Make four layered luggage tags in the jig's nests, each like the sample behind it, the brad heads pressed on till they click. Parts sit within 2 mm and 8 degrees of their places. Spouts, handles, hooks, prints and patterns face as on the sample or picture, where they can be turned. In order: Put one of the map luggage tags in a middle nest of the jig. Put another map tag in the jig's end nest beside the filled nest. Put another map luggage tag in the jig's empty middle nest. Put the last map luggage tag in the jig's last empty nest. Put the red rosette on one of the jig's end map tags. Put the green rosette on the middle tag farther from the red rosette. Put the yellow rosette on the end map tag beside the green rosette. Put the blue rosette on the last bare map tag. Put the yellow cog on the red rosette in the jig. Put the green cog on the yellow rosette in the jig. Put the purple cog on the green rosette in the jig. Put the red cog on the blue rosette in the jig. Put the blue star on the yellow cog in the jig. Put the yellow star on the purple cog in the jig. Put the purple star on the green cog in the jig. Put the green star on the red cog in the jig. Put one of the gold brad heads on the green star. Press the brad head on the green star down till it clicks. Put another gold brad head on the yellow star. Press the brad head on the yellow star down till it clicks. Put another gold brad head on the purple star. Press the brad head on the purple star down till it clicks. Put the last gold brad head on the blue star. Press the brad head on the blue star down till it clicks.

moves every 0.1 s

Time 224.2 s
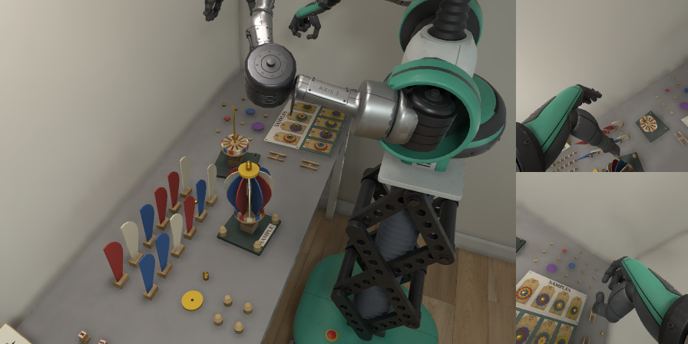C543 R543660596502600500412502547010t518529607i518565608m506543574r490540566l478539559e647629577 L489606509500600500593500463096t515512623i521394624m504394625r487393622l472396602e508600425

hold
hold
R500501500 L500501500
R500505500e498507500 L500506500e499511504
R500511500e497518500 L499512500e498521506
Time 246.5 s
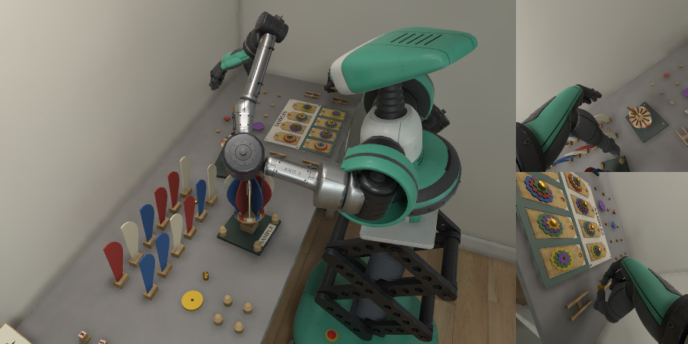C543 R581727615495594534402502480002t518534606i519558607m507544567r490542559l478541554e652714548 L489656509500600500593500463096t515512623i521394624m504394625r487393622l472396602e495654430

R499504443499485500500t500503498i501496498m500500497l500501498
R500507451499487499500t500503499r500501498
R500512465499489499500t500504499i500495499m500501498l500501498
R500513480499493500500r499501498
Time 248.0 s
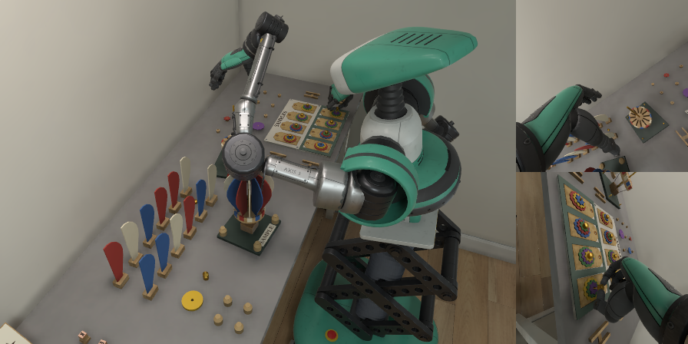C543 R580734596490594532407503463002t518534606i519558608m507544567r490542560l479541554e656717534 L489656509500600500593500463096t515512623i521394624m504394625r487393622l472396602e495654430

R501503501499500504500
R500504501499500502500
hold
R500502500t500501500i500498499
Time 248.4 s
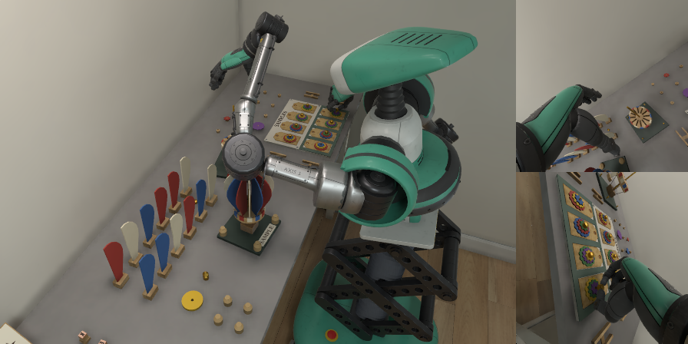C543 R580735597485594530407497463002t518534606i519558608m507544567r490542560l479541554e656718533 L489656509500600500593500463096t515512623i521394624m504394625r487393622l472396602e495654430

R500501500i500499500
R500501500t500499500i500501500
Ri500501500
Rt500498500i500502500
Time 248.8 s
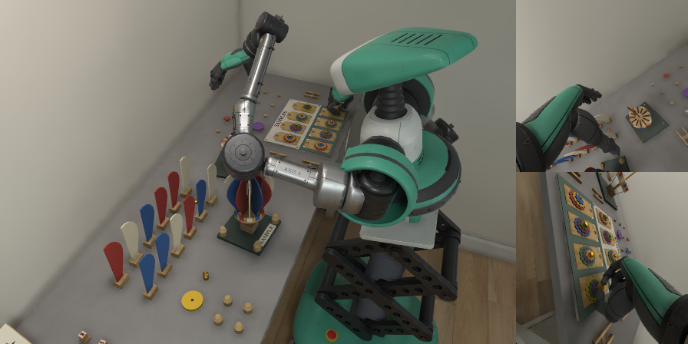C543 R580736597485594530407497463004t518533606i519559608m507544567r490542560l479541554e656718533 L489656509500600500593500463096t515512623i521394624m504394625r487393622l472396602e495654430

Rt500497500i500502500
Rt500497500i500503500
Rt500499500i500503500m500500503r500500502l500500502
Ri499502499m500499505
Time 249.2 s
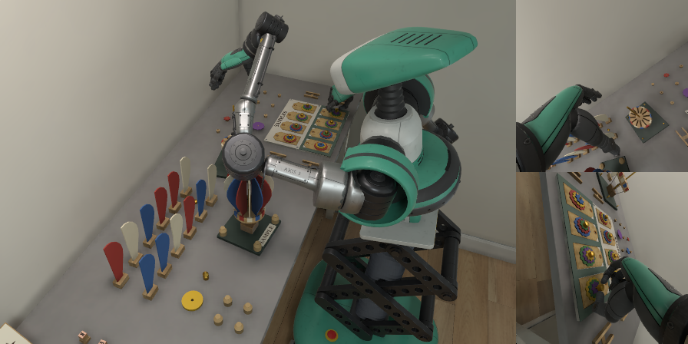C543 R580736597485594530407497463008t518530606i519563608m507544569r490542561l478541555e656718533 L489656509500600500593500463096t515512623i521394624m504394625r487393622l472396602e495654430

Rm499499505r500500502
Rt499501500r500500502l500500502
Rm500500502r500500502
R501499500r500500502
R501497500l500500501
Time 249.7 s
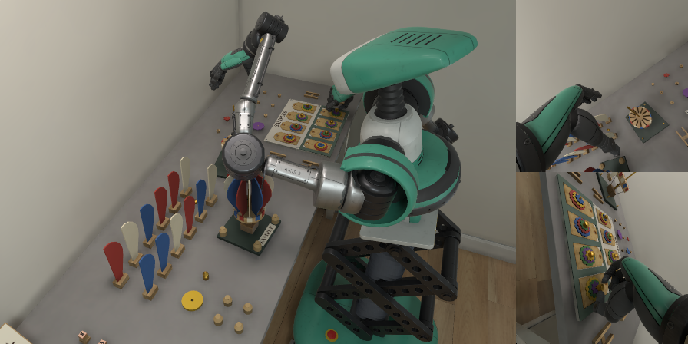C543 R580735597485594530407497463007t517531606i518563608m506543574r490542564l478541558e656718533 L489656509500600500593500463096t515512623i521394624m504394625r487393622l472396602e495654430

R500495500498500499500t500505500i500495500r500498502l501498502
R500494500494500497500
R500495500490500495500i500495500l501499501
R500497500489500494500i500495500
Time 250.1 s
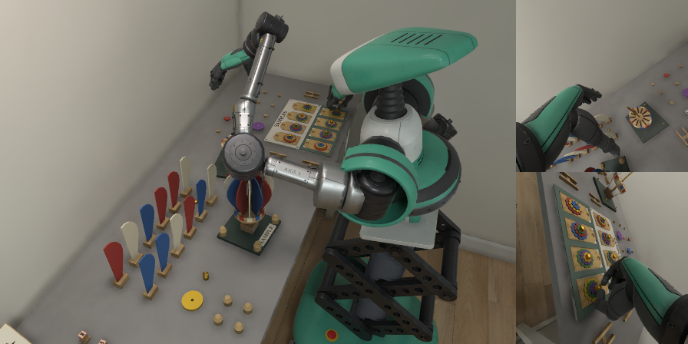C543 R580734596489597521407498463000t517535607i518558608m507543574r490540566l479539560e656716537 L489656509500600500593500463096t515512623i521394624m504394625r487393622l472396602e495654430

R500498500489500494500t500501500i500495500
R500499500489500494500t500502500i500495500
R500499500489500494500t500503500i500495500
R500500500489500494500t500503500i500497500
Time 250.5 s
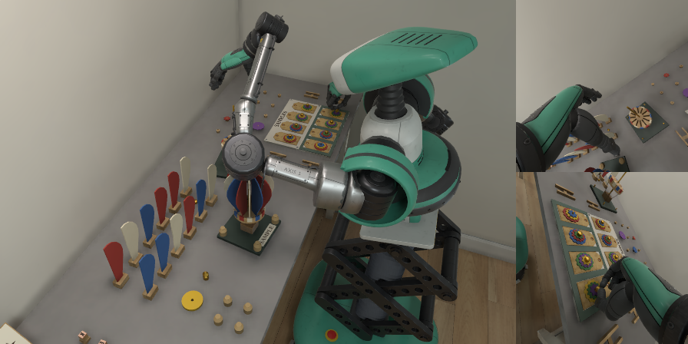C543 R580733596496600508407500463000t517537607i519553608m507543574r490540566l479539560e654713546 L489656509500600500593500463096t515512623i521394624m504394625r487393622l472396602e495654430

R501501500491500495500t500504500
R500502500t500504500
R500504500t500501499i500498499
R500506500t501503498i501496498m500500499r500500499l500500499
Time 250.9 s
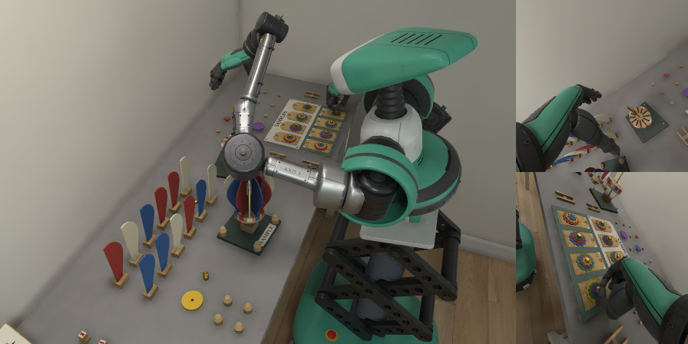C543 R580734596501600500407501463000t517540607i519552608m507543574r490540566l479539560e654712549 L489656509500600500593500463096t515512623i521394624m504394625r487393622l472396602e495654430

R501509500t501505496i501494496m500500497r500500497l500500497
R501511501t501506497i501494496m500500497l501500497
R502513501m500500497r500500497
R502515502i501494498m500500497r500500497l501501497
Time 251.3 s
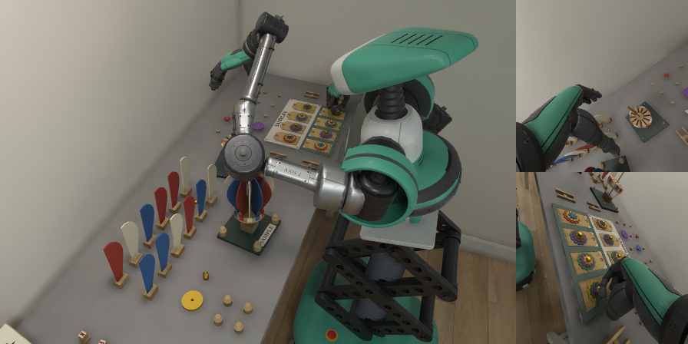C543 R580735596500600501407500463000t517540604i519551605m507543570r490540562l479539556e654712549 L489656509500600500593500463096t515512623i521394624m504394625r487393622l472396602e495654430

R502517502m500500497
R503518502m500500497r500500497l500500498
R504516501m500500497r500501497l500500498
Rm500500497l500500498
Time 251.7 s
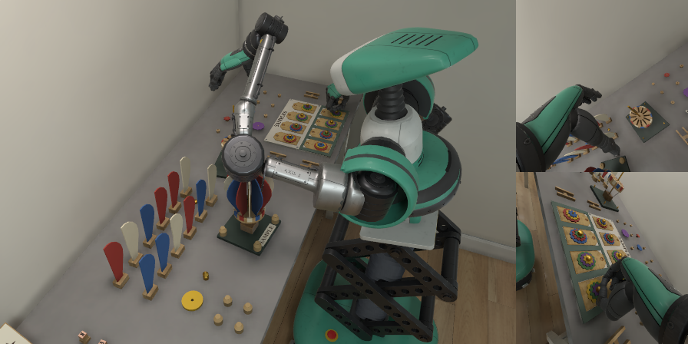C543 R580736596500600501407500463000t517541603i520552605m507543566r490540558l479540553e653712549 L489656508500600500593500463096t515512623i521394624m504394625r487393622l472396602e495654430

Rm500500497r500501498l500501498
Rm500501498
Rr499501499l500501499
R504514501m500501499l500501499
R502506501r500501499
R500497500
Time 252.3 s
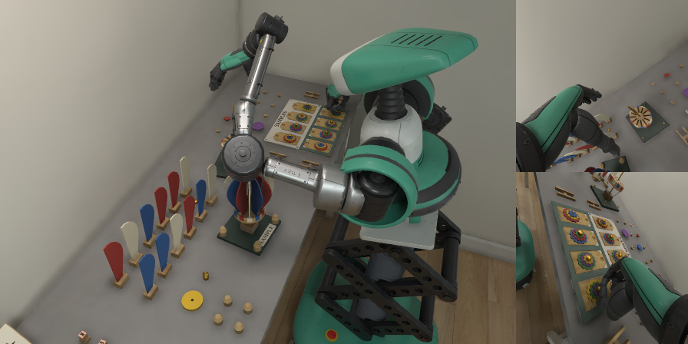C543 R580736596501600501407501463000t517541604i519552605m507545563r490542557l478541551e653712549 L489656509500600500593500463096t515512623i521394624m504394625r487393622l472396602e495654430

R500493500t501501501i500498501m500500502r500500501l500500501
R500491500t501494501i499507501m500500504r500499504l501498505
R500486500t500490501i498513501m500498508r500498508
R500482500500500500500t500490501i498512500m499499508l501499506
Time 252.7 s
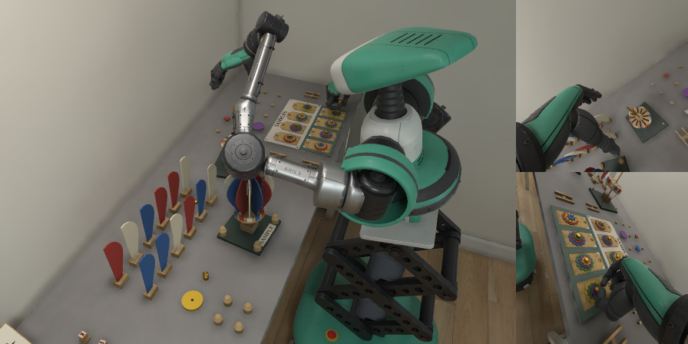C543 R580733596501600500407501463000t517537606i519555607m507544566r490541559l479540554e653712550 L489656510500600500593500463096t515512623i521394624m504394625r487393622l472396602e495654430

R499476500r500500504l500500504e500492509
R499474500r500500502e500491511
R500477500m500500502r500500502l500500502
R500484500l500500501
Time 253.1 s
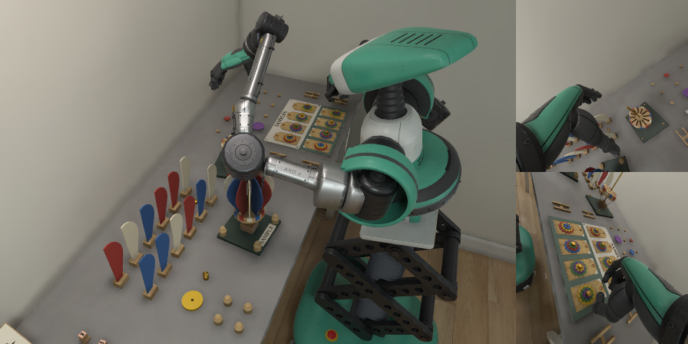C543 R580723596501600500407501463010t517529607i518565607m506543573r490540566l479539559e653709554 L489656509500600500593500463096t515512623i521394624m504394625r487393622l472396602e495654430

R500491500
R500497500
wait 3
Ri500500501
Rt501497504i499504506
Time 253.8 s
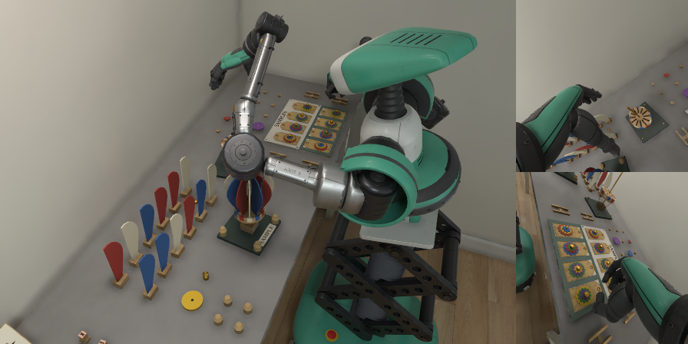C543 R580721596501600500407501463010t517529607i517565608m506543574r490540566l478539560e653708555 L489656509500600500593500463096t515512623i521394624m504394625r487393622l472396602e495654430

Rt501487513i498516515
Rt502471517i497531516
Rt498467512i499533508
Rt498474503
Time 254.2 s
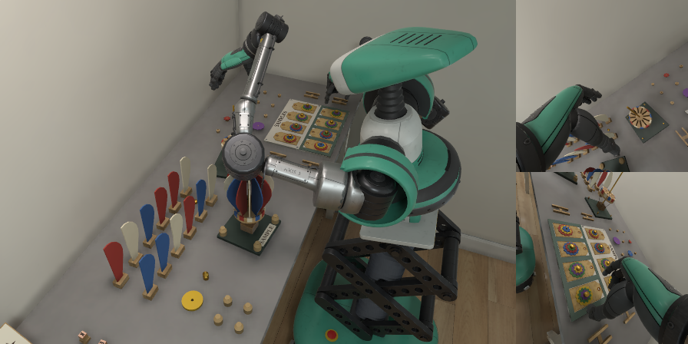C543 R580721596501600500407501463054t518501625i514598626m506543574r490540566l478539560e653708555 L489656509500600500593500463096t515512623i521394624m504394625r487393622l472396602e495654430

Rt497487498i501508498
hold
hold
hold
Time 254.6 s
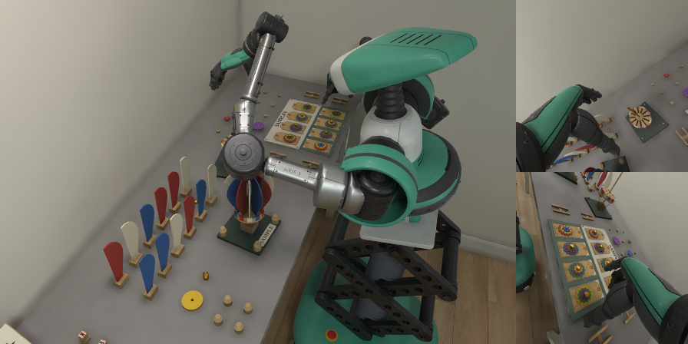C543 R580721596501600500407501463071t516488623i515605624m506543574r490540566l478539560e653708555 L489656509500600500593500463096t515512623i521394624m504394625r487393622l472396602e495654430

B498502505
B492508516
B484516532
B477524546
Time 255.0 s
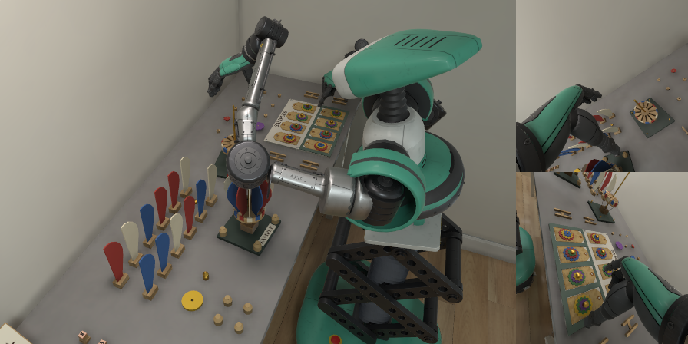C543 R574722590501600499409501457071t515488623i515605624m506543574r490540566l478539560e650708553 L488656499500600499595499468096t515512623i521394624m504394625r487393622l472396602e498654421

B471530559
B466534568
B462537575
B460538577
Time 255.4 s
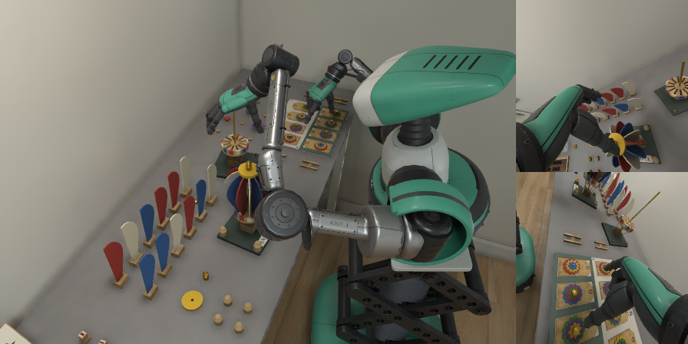C543 R559721567501600500418501443071t515488623i515605624m506543574r490540566l478539560e640708543 L490656462501600500599499484096t515512623i521394624m504394625r487393622l472396602e514654386

B460538577
B462536574
B467532567
B472527556
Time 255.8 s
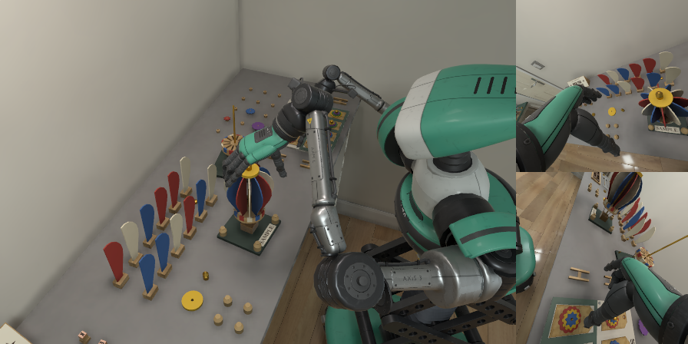C543 R548720536501600501431501427071t515488623i515606624m506543574r490540566l478539560e631708530 L502656419500600501600500505096t515512623i521394624m504394625r487393622l472396602e540654350

B479521543
B486515529
B494507514
hold
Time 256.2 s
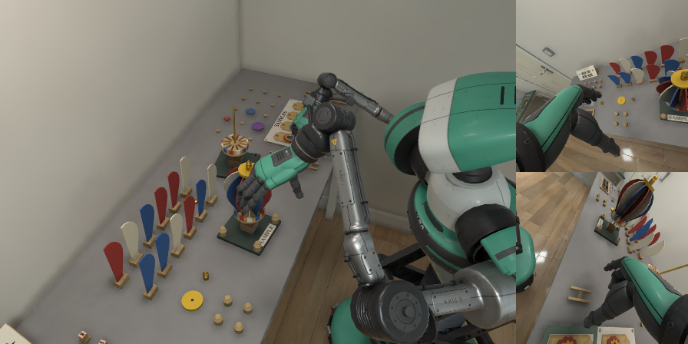C543 R545720522501600501438501421071t515488623i515606624m506543574r490540566l478539560e628708524 L510656402500600501599500514096t515512623i521394624m504394625r487393622l472396602e554654336

hold
hold
hold
hold
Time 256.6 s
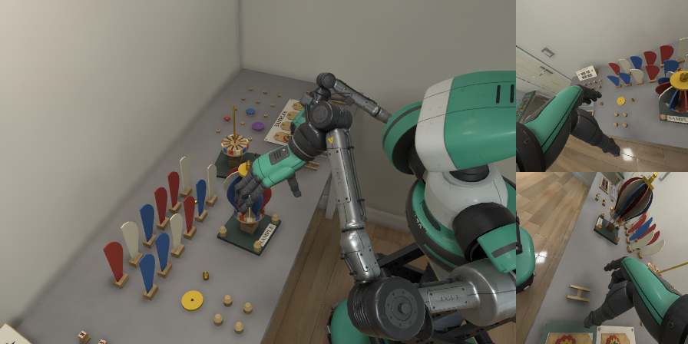C543 R544721523501600500438501421071t515488623i515606624m506543574r490540566l478539560e628708524 L509656403500600500599500514096t515512623i521394624m504394625r487393622l472396602e554654337

hold
hold
hold
hold
hold
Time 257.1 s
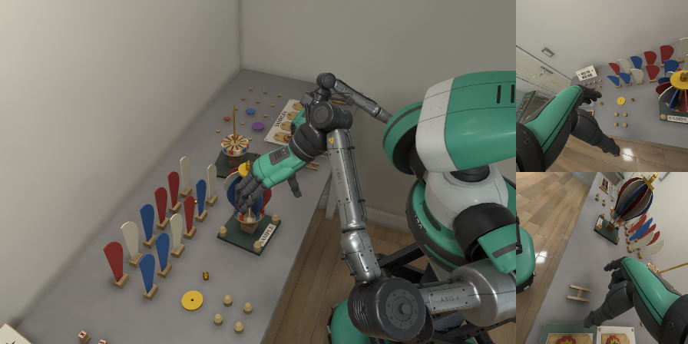C543 R544721523501600500438501421071t515488623i515606624m506543574r490540566l478539560e628708524 L509656403500600500599500514096t515512623i521394624m504394625r487393622l472396602e554654337

R493495498t500508502i500491502
R485489495499500501500t500514502i500485502
R472481491497500503500t500515501i500484501
R463476488495499505500t500511500i500488500
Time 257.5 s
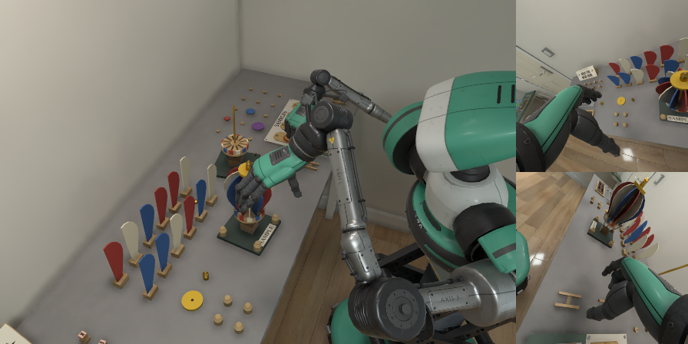C543 R536716521498600498438497421048t516503625i515589625m506543574r490540566l478539560e623707527 L509656403500600500599500514096t515512623i521394624m504394625r487393622l472396602e554654337

R457476484493497509500t500509499i500489500
R455480480491495512500t500511500i500488500
R454488475489494514500t500512500i500488500e474495505
R454494471488493514500t500511500i500488500
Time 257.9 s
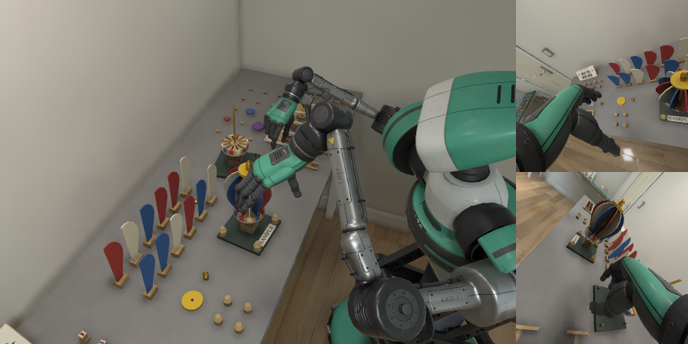C543 R517709512484597485446478419027t516516625i515574626m506543574r490540566l478539560e611703531 L509656403500600500599500514096t515512623i521394624m504394625r487393622l472396602e554654337

R455500468489492513500t500509500i500489500
R455501466491492511500t500509500i500494500
R456499463495492508500t500503500i500498500
R458495461499493505500t500504499i500493499m500500499r500500499l500500499
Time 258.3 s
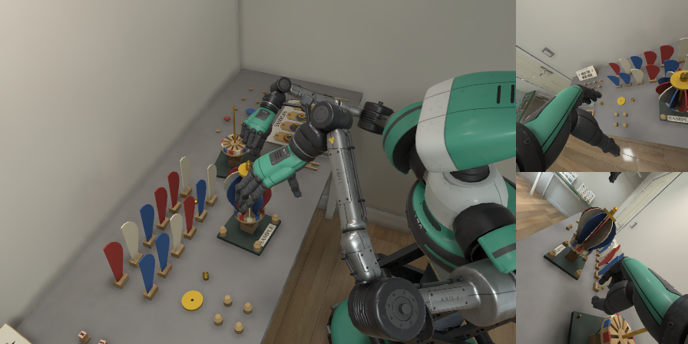C543 R498708498474593473460464416015t516524625i515566626m506543574r490540566l478539560e598700533 L509656403500600500599500514096t515512623i521394624m504394625r487393622l472396602e554654337

R464492464502494503500t499502500i499498500m500501500r499500500l501500500e463469506
R470490469504495501500i500499500r499500500e465471502
R474489472506495499500t500506499i501496499m500500499r500500499l500500499e462486492
R473486471508496498500t500501500i500501500m500499500r501500500l500499500e454504479
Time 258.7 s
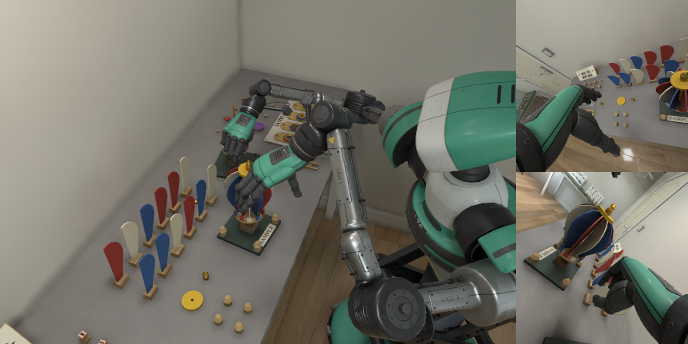C543 R486704486477595478466471411008t515529624i516561625m506544573r490540565l479539559e583689533 L509656403500600500599500514096t515512623i521394624m504394625r487393622l472396602e554654337

R472484469510496498500t500501500m500500501l500500501e448512468
R469481470511495498500m500500501r500500501l500500501e445506462
R463477473513495497500e441491456
R457476478515495497500t500501500
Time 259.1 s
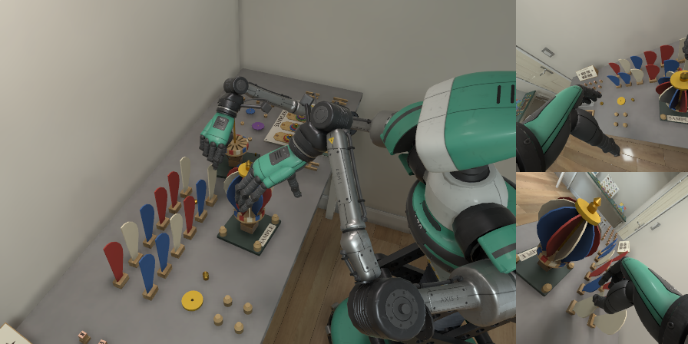C543 R472697476484598492470487405010t515528624i515564625m506544574r490540566l478539560e560691519 L509656403500600500599500514096t515512623i521394624m504394625r487393622l472396602e554654337

R453476491514495499500
R454481503511495500500
R466492509507496501500
R479503508504496502500
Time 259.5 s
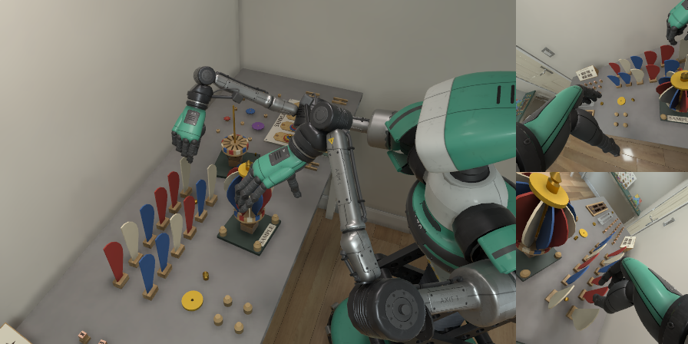C543 R457692477486599504477500403010t515529624i515564625m506544574r490540566l478539560e542676501 L509656403500600500599500514096t515512623i521394624m504394625r487393622l472396602e554654337

R490509506
R496508502
hold
R500502500
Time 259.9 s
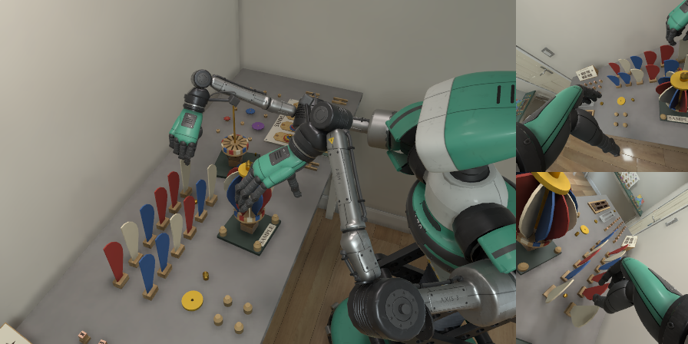C543 R455694478484599504478500402010t515529624i515564625m506544574r490540566l478539560e541675499 L509656403500600500599500514096t515512623i521394624m504394625r487393622l472396602e554654337

hold
hold
hold
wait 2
R501502501
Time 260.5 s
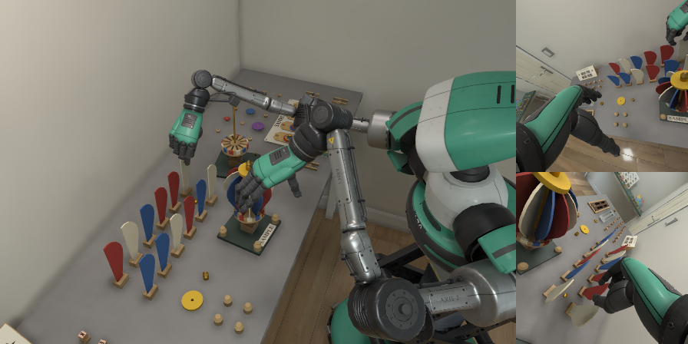C543 R455695478484599504478500402010t515529624i515564625m506544574r490540566l478539560e542675500 L509656403500600500599500514096t515512623i521394624m504394625r487393622l472396602e554654337

R502504501
R502508501499500499500
R501512501
R501519500
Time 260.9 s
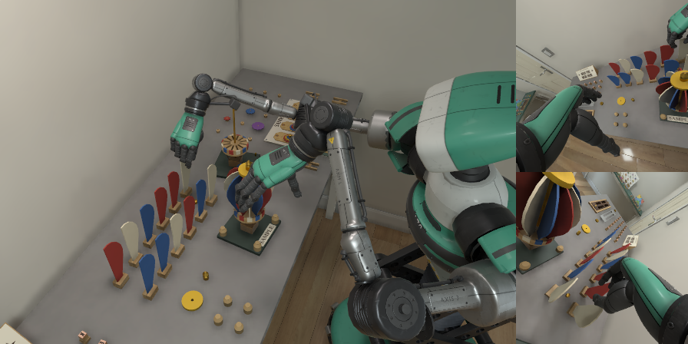C543 R455699479485599503478500402010t515529624i515564625m506544574r490540566l478539560e542677500 L509656403500600500599500514096t515512623i521394624m504394625r487393622l472396602e554654337

R501525500
R501528500
R501528500
R501527500
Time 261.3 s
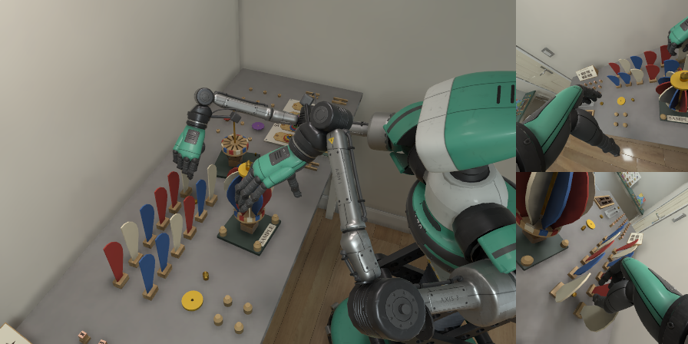C543 R456709479485599503478500402010t515529624i515564625m506544574r490540566l478539560e544683501 L509656403500600500599500514096t515512623i521394624m504394625r487393622l472396602e554654337

R501527500
R501526500
R501525500
R500524500
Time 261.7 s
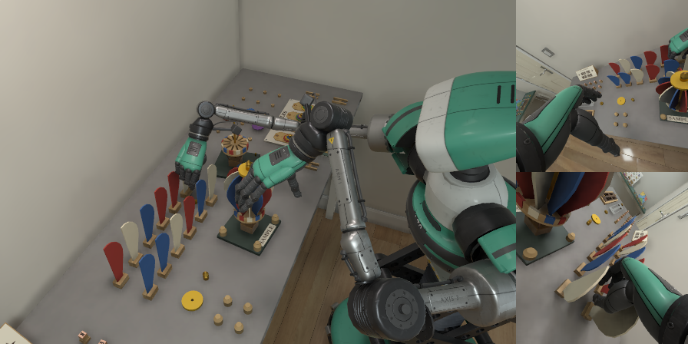C543 R456719479485599503478500402010t515529624i515564625m506544574r490540566l478539560e546688502 L509656403500600500599500514096t515512623i521394624m504394625r487393622l472396602e554654337

R501524500
R501522500
R501519499
R500515500
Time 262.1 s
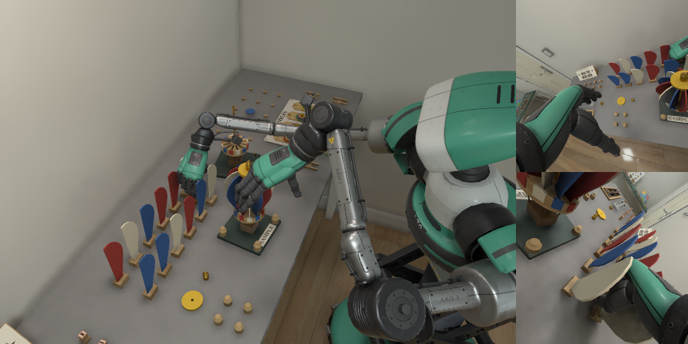C543 R456729478485599503478500402010t515529624i515564625m506544574r490540566l478539560e547692501 L509656403500600500599500514096t515512623i521394624m504394625r487393622l472396602e554654337

R500510500
R500505500
R501502499
R501501500
